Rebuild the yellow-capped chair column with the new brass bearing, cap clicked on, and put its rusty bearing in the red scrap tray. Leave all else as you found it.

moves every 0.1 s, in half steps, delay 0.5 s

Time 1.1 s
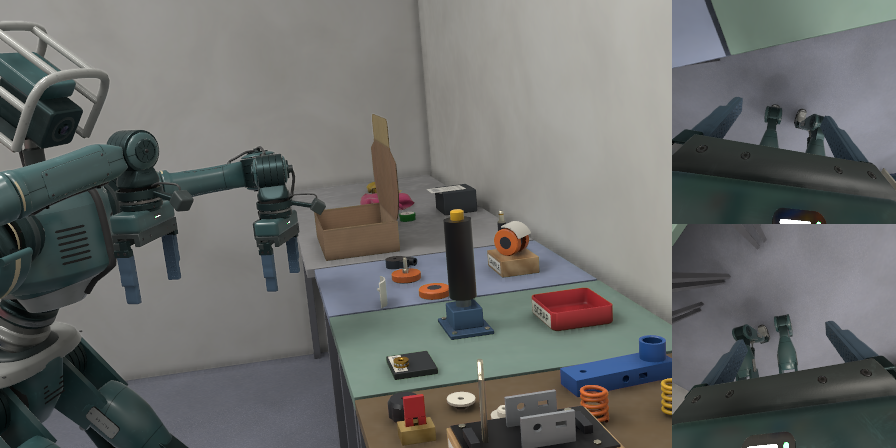C512 R421577532500600500470500405110e370534479 L463600608500600500470500404110e450554681

hold
B503499504
B510495513
B520490527
B531485541
B540481554
B548478564
B554476571
B558474576
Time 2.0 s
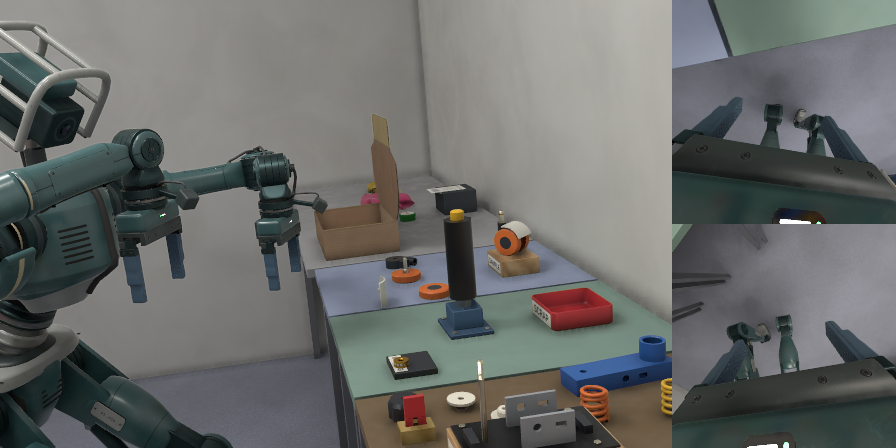C512 R424577532500600500472500404110e373534478 L465600609500600500473500404110e450554681

B559474578
B559474578
B556476575
B552477570
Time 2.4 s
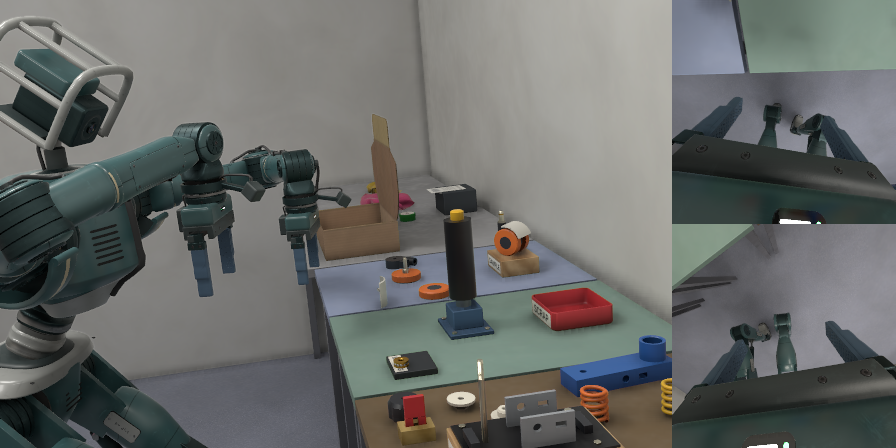C512 R446577532500600500486500401110e404534472 L476600614500600500486500401110e451554684

B546479562
B538482551
B529487539
B519491526
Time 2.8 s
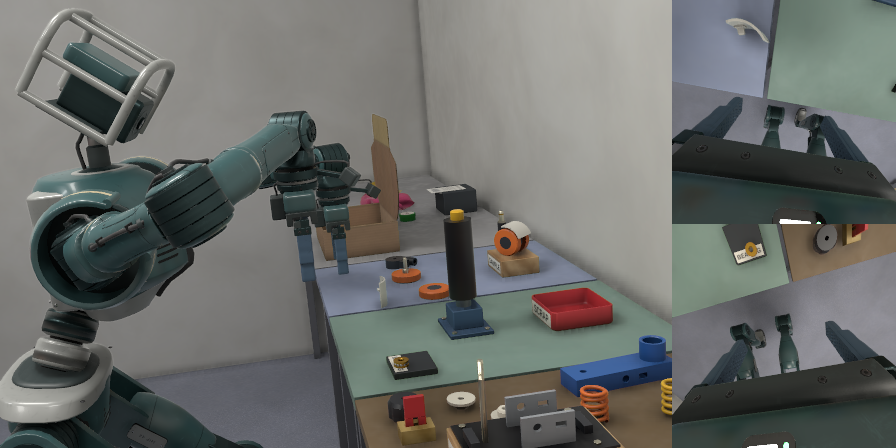C512 R485577540500600500510500401110e453534471 L493600627500600500511500401110e452554689

hold
hold
hold
hold
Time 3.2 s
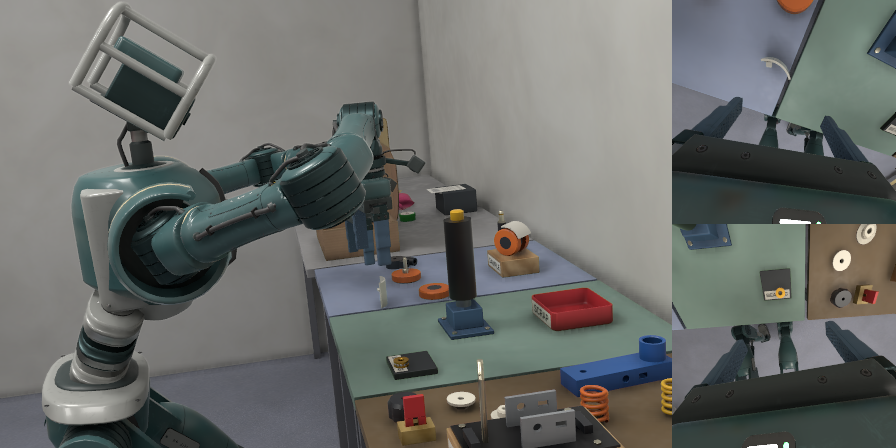C512 R509577552500600500527500404110e492534478 L503600639500600500528500404110e452554692

hold
hold
hold
R500500500500500500460 L506496494499504496460
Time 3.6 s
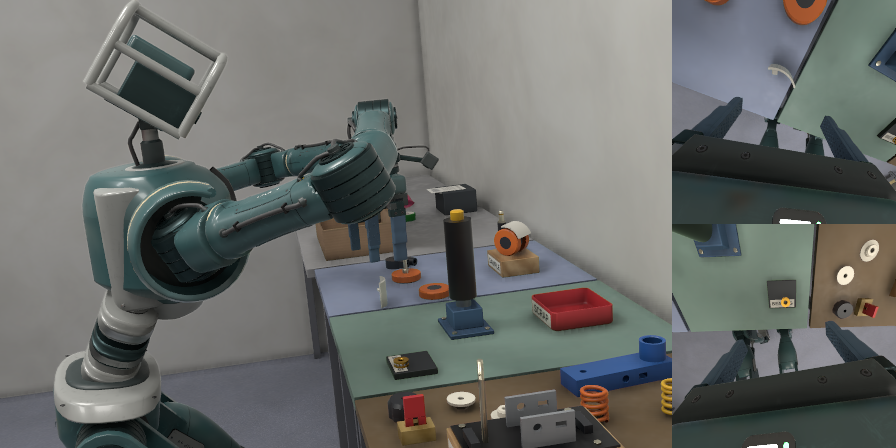C512 R513577554500600500530500405110e502534482 L504600641500600500531500405110e452554693

R500500500500500500460 L512490487499508489500
R500500500500500500460 L520482477500514481500
R501498503500500500460 L527478469499518477500
R509494511500500500460 L533474462500522473500
R517486524500498500460 L535472461499522470500
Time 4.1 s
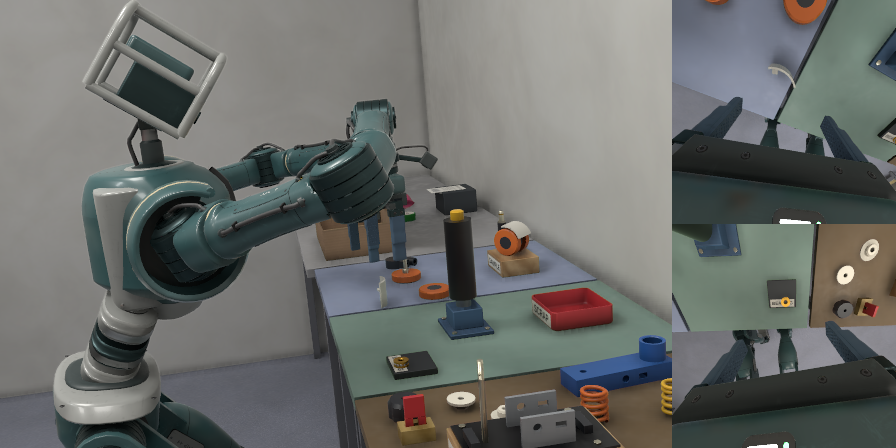C512 R513577554500600500530500405110e501534481 L504600641500600500530500405110e452554693

R531474541500496500500 L533470460499524470500
R541464557500496500500 L533470462499524470500
R550464568500496500500 L533470460499524470500
R554468574500496500500 L534470458499522470500
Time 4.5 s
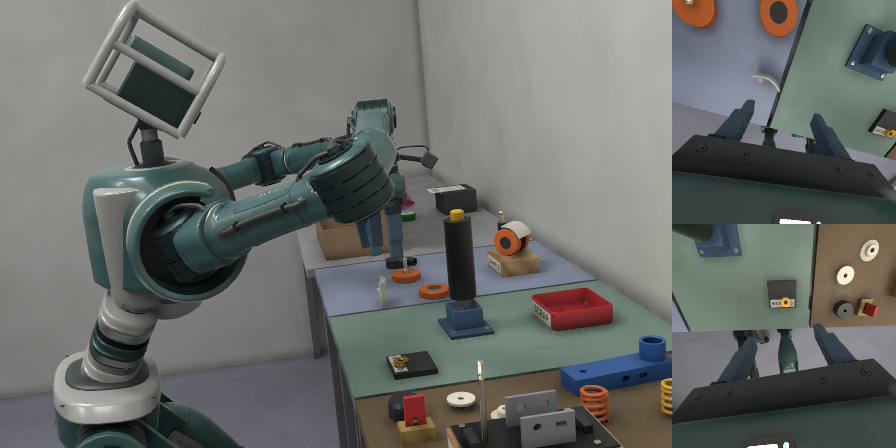C512 R513577555500600500530500405075e501534482 L509597636514599499520496402074e453554693

R560476577500494500500e520480588 L534470458499522470500
R561486580503494499500 L533470460499524470500
R562498582503494499500 L532470460499524470500e506496494
R560506582501494498500 L532470460499522470500e506496494
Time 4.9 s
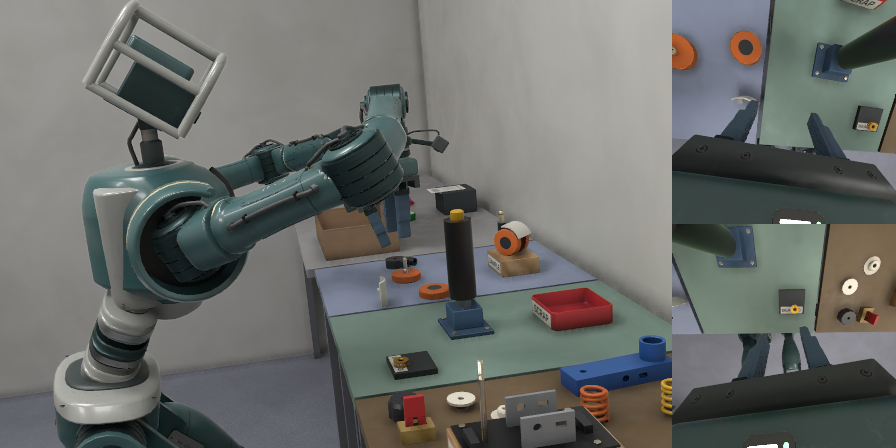C512 R520571564500600500532500405040e505531490 L516590628534594495502494400070e455552691

R558508577 L531470462498522472500
R552508569501496498500 L528472465500520475500
R541506551 L522478471498516480500
R527504534 L513486479498510487500
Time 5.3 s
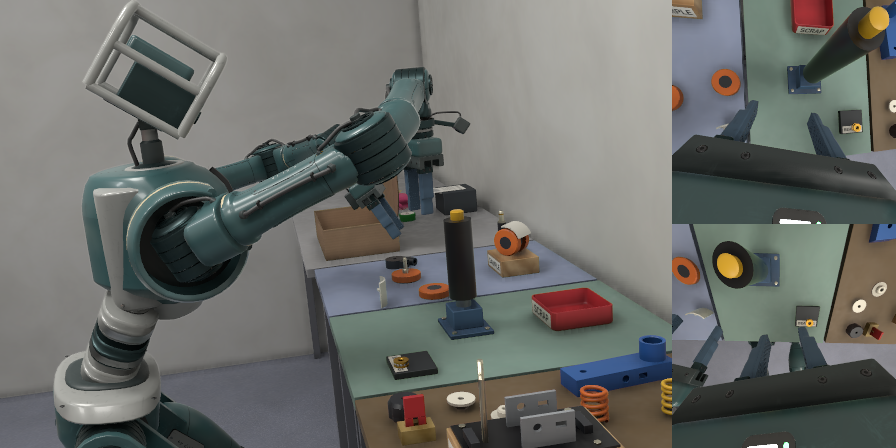C512 R533567580499600500536500407040e510527508 L523584619551585487484495401070e457552689

R515502517501498498500 L507492490500506494500
L501498496501502496500
L500500500
hold
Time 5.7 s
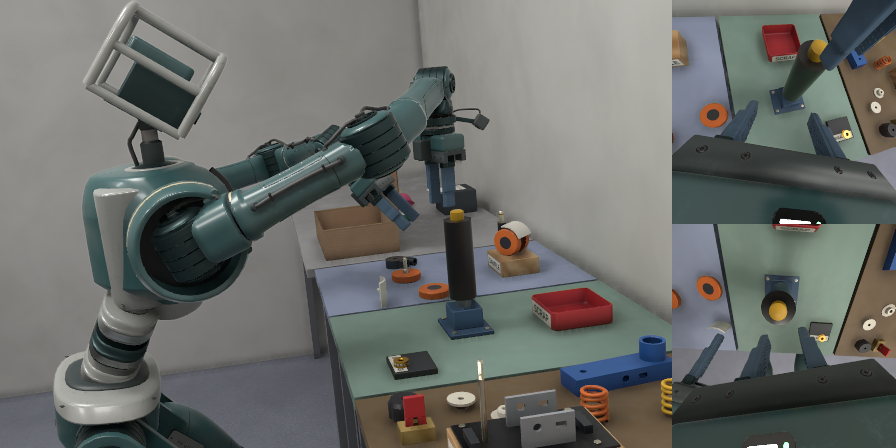C512 R544568595499600499539500408040e511528528 L529578611564574478469499405070e458552688

R503500499
R510506495
R519512491
R517522493
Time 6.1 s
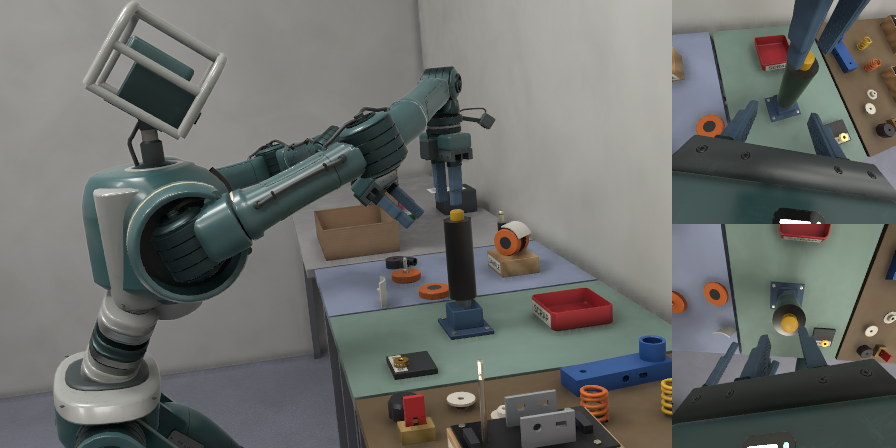C512 R547569598500600500540500408040e511529535 L530577609566571476465500406070e459553687

R509526497
R503528499
R503524499
R502514501
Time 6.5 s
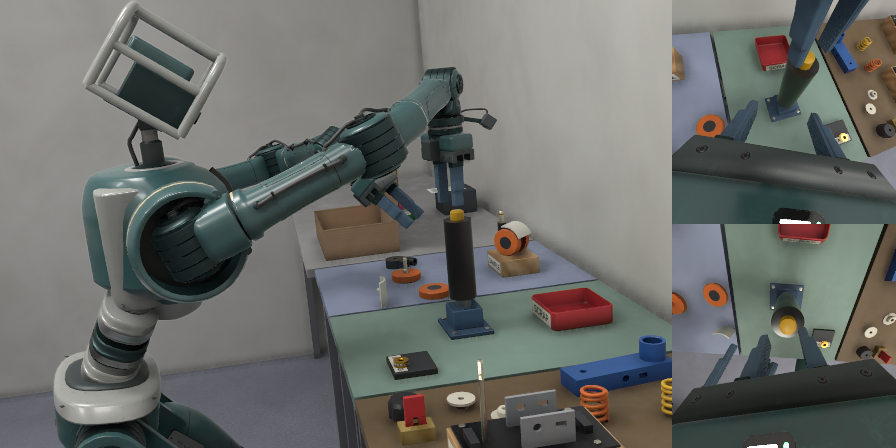C512 R548569597500600500540500408040e511530534 L530577610567571476465500406070e459553687

R500504500
hold
hold
R498500499500500500460
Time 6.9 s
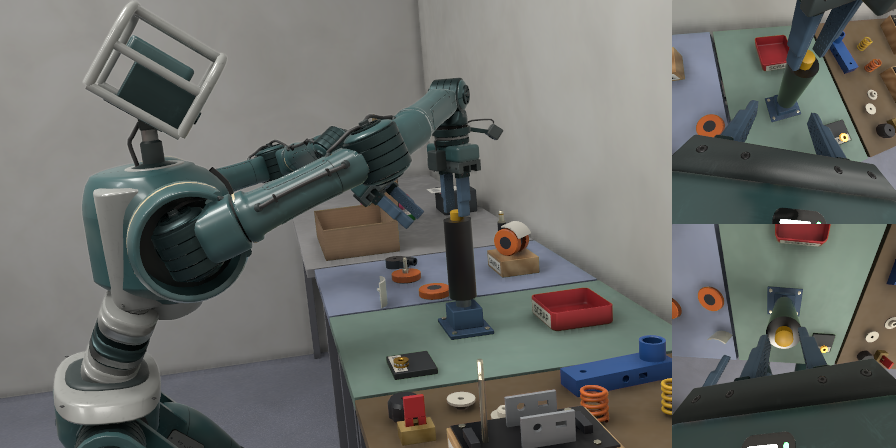C512 R550575597500600500540500408040e512532534 L530577610566571476465500406070e459553687

R496500501
hold
hold
hold
hold
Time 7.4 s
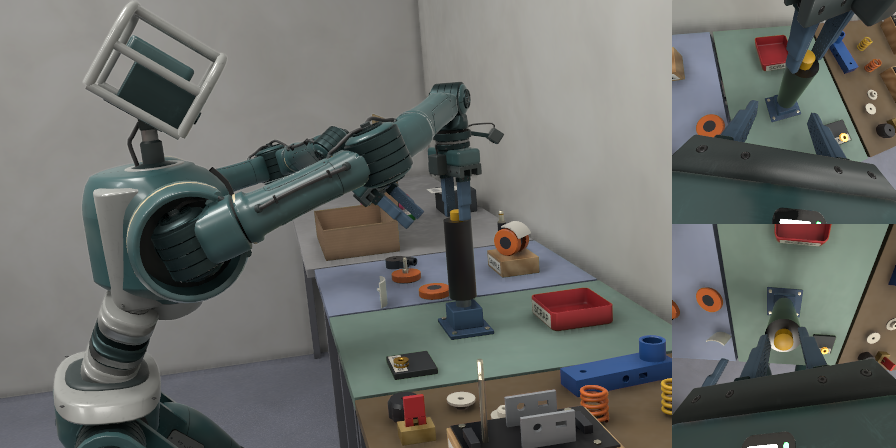C512 R550576597500600500540500408040e512533533 L530577610566571476465500406070e459553687

hold
R500488500
R500478500
R500468500
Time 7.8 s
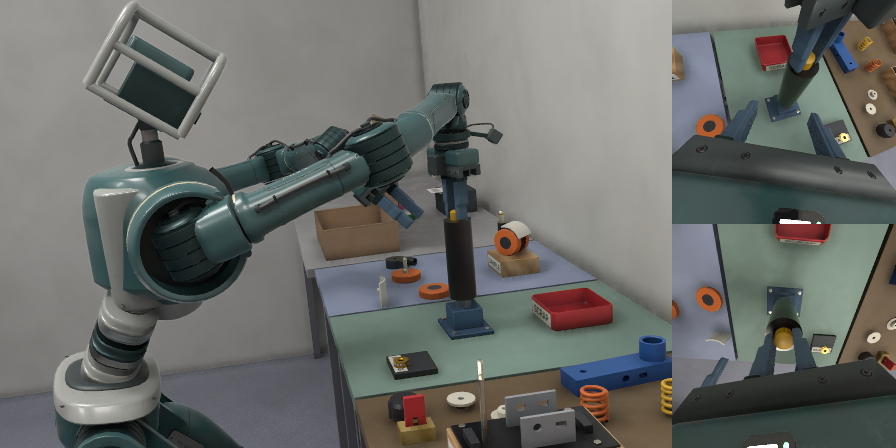C512 R549576597500600500540500408024e512533533 L530577610566571476465500406070e459553687

R500470500
R504462493
R510458480
R528474450500502500500
R546502420
R557526405502502501500
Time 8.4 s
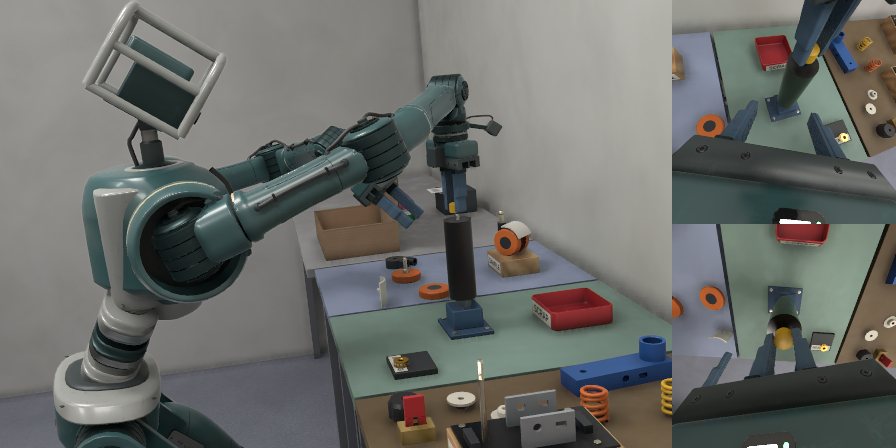C512 R549572597500600500540500408024e512531534 L530577610567571476465500406070e459553687

R554540410500502500500e508518435
R541564429
R528586450498502499500 L503498499
R517606474500502500500 L513496492
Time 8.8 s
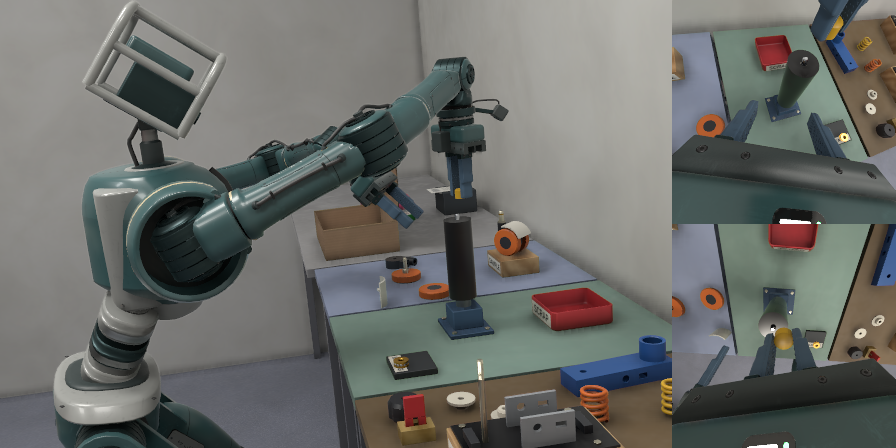C512 R553565590500600500539500408024e511529532 L530577610567571476465500406070e459553687

R507612490 L527490479
R503616499500502500500 L546486466
R502614501 L560486456
R499614502 L563504459
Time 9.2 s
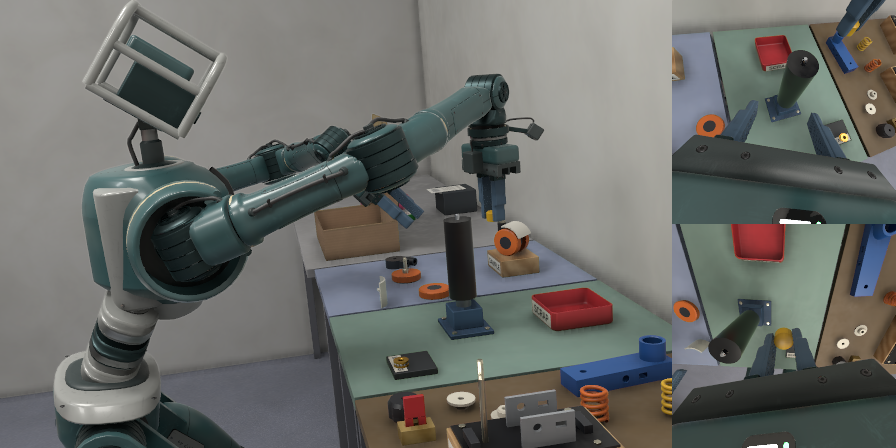C512 R563576573500600500538500408024e513533520 L530577610567571476465500406070e459553687

R500612500 L558526468
R500608500500502500500 L553544477
R501596503e502538507 L548546481e520518469
R501572503 L538540487
